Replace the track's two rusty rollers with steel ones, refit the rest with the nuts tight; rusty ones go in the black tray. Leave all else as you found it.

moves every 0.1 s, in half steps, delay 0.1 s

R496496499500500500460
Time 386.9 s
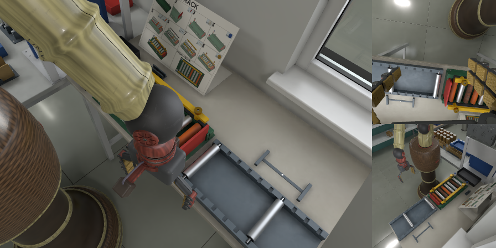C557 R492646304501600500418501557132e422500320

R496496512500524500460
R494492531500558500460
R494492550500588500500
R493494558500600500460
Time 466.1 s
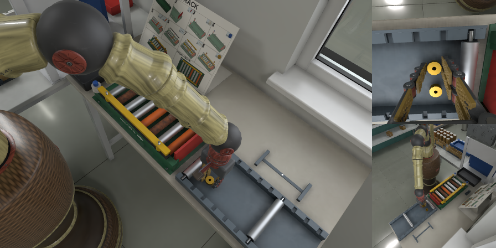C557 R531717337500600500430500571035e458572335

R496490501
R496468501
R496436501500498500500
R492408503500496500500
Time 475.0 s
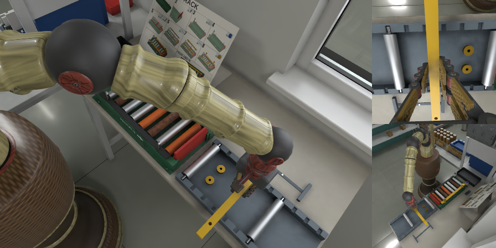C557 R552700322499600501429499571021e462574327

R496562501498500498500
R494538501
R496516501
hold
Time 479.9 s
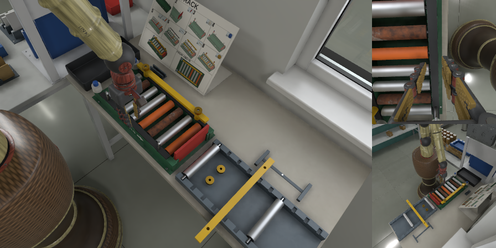C557 R462701387501600501429501429034e417542361

R498522500498500500500
R498510500
hold
hold
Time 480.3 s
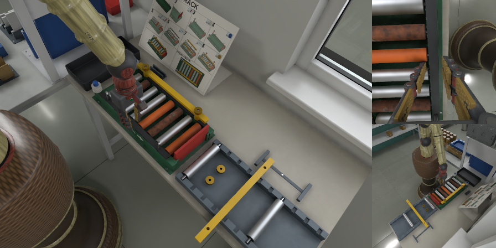C557 R462705387500600500429500429034e419544362

hold
R498498498500500500476
hold
hold
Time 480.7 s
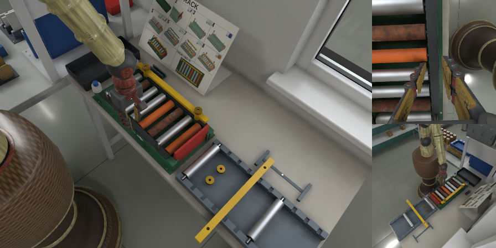C557 R462705387501600500429500429034e419544362

R498496500
hold
hold
hold
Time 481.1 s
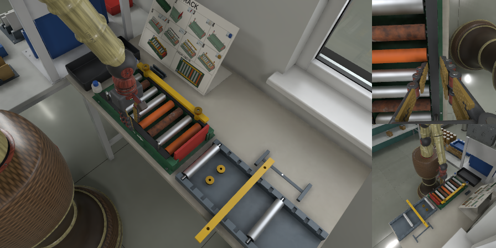C557 R462705387501600500429500429020e419544362

hold
hold
hold
hold
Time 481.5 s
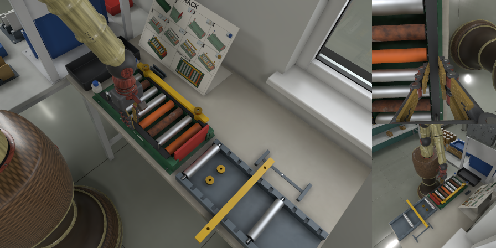C557 R462705387501600500429500429019e419544362

hold
R498484500
R498468500
R498444500
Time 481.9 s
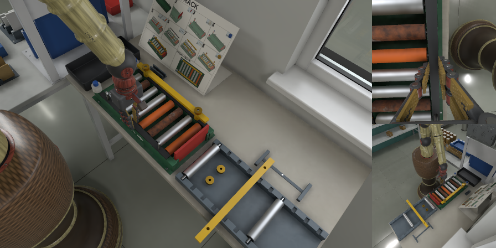C557 R462705387501600500429500429019e418544362

R498428498
R500420500
R502428500500502500500
R516442500500508500500
